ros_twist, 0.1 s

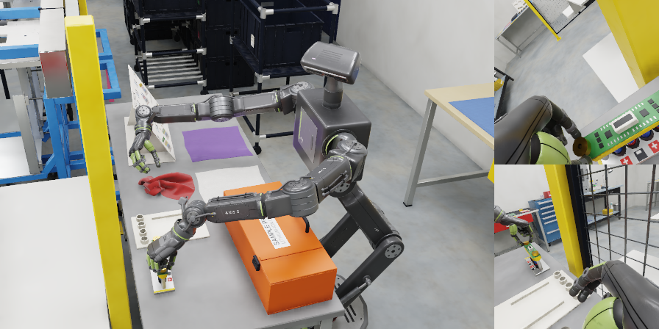R 637 -136 142, -39 64 -66, 79 60 12, 40, tips 15 19 125, 24 74 125, 7 74 125, -10 40 66, -22 39 59. L 664 339 95, 0 0 -100, -100 -4 0, 13, tips 16 -27 124, 15 -65 124, 6 -44 75, -10 -41 67, -21 -40 60. Base. Camera 758 1541 1257, -23 -80 -55, -97 25 3

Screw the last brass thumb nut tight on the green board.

right_twist: {linear: {x: 0.000, y: 0.000, z: 0.000}, angular: {x: 0.00, y: 0.00, z: 0.00}}
right_gripper: {position: 0.040}
right_thumb: {thumb_x: 0.000, thumb_y: 0.000, thumb_z: 0.000}
right_index: {index_x: 0.000, index_y: 0.000, index_z: 0.000}
right_middle: {middle_x: 0.000, middle_y: 0.000, middle_z: 0.000}
right_ring: {ring_x: 0.000, ring_y: 0.000, ring_z: 0.000}
right_little: {little_x: 0.000, little_y: 0.000, little_z: 0.000}
left_twist: {linear: {x: 0.000, y: 0.000, z: 0.000}, angular: {x: 0.00, y: 0.00, z: 0.00}}
left_gripper: {position: 0.000}
left_thumb: {thumb_x: -0.024, thumb_y: -0.005, thumb_z: -0.002}
left_index: {index_x: 0.000, index_y: 0.000, index_z: 0.000}
left_middle: {middle_x: 0.000, middle_y: 0.000, middle_z: 0.000}
left_ring: {ring_x: 0.000, ring_y: 0.000, ring_z: 0.000}
left_little: {little_x: 0.000, little_y: 0.000, little_z: 0.000}
cmd_vel: {linear: {x: 0.000, y: 0.000}, angular: {z: 0.00}}
